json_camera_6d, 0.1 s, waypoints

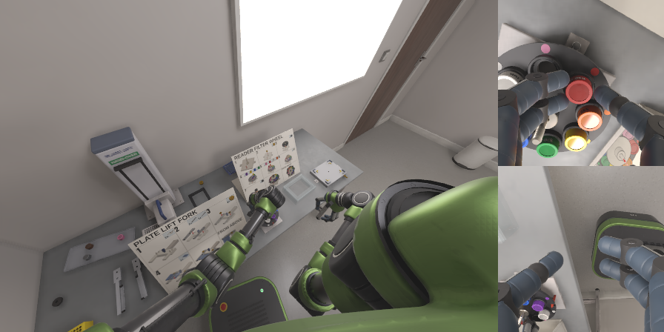R 348 221 795, -15 62 77, 48 73 -49, 32, tips 0 -25 146, 12 24 146, -12 24 146. L 40 242 867, 0 66 75, -81 -44 38, 23, tips 0 21 146, 12 -19 147, -12 -18 146. Base. Camera 1678, 0 -64 -77
{"right": {"position": [0.348, 0.221, 0.795], "rotation": [0.861, -0.298, 0.412, 0.485, 0.725, -0.489], "gripper": 0.032, "thumb": [0.000, -0.025, 0.146], "index": [0.012, 0.024, 0.146], "middle": [-0.012, 0.024, 0.146]}, "left": {"position": [0.040, 0.242, 0.867], "rotation": [-0.580, 0.611, -0.539, -0.815, -0.438, 0.380], "gripper": 0.023, "thumb": [0.000, 0.021, 0.146], "index": [0.012, -0.019, 0.147], "middle": [-0.012, -0.018, 0.146]}, "base": [0.000, 0.000, 0.000]}

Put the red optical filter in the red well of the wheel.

{"right": {"position": [0.348, 0.222, 0.795], "rotation": [0.863, -0.301, 0.406, 0.484, 0.726, -0.489], "gripper": 0.032, "thumb": [0.000, -0.026, 0.145], "index": [0.012, 0.023, 0.146], "middle": [-0.012, 0.025, 0.146]}, "left": {"position": [0.039, 0.223, 0.844], "rotation": [-0.575, 0.613, -0.541, -0.818, -0.435, 0.377], "gripper": 0.026, "thumb": [0.000, 0.022, 0.145], "index": [0.012, -0.023, 0.147], "middle": [-0.012, -0.022, 0.147]}, "base": [0.000, 0.000, 0.000]}
